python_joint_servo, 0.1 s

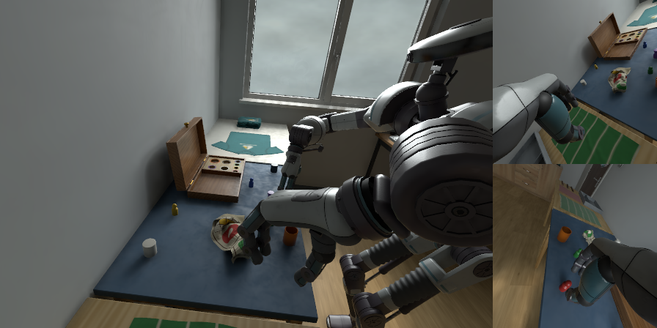R joints 62 65 -51 138 67 -59 -1, 471 -135 865, 0 1 -100, 42 91 1, 40, tips 22 27 153, 30 87 155, 6 89 154. L joints 69 102 -35 119 108 -50 -12, 569 466 1107, 6 -3 -100, -86 51 -7, 49, tips 21 -23 153, 30 -92 155, 6 -93 154. Torso joints 428. Base. Camera 626 729 1401, 4 -90 -44, -99 -8 7
right.servo_j([1.084, 1.134, -0.892, 2.415, 1.161, -1.026, -0.012])
right.gripper.move(0.040)
right.move_thumb(0.022, 0.027, 0.153)
right.move_index(0.030, 0.087, 0.155)
right.move_middle(0.006, 0.089, 0.154)
left.servo_j([1.199, 1.781, -0.616, 2.083, 1.893, -0.880, -0.202])
left.gripper.move(0.049)
left.move_thumb(0.021, -0.023, 0.153)
left.move_index(0.030, -0.092, 0.155)
left.move_middle(0.006, -0.093, 0.154)
torso.move(0.428)
base.move(0.000, 0.000, 0.000)

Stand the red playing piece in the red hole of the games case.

right.servo_j([1.085, 1.132, -0.893, 2.412, 1.161, -1.028, -0.013])
right.move_thumb(0.022, 0.028, 0.153)
right.move_index(0.030, 0.087, 0.154)
right.move_middle(0.006, 0.088, 0.154)
left.servo_j([1.252, 1.870, -0.772, 2.089, 2.042, -0.798, -0.422])
left.move_index(0.030, -0.093, 0.154)
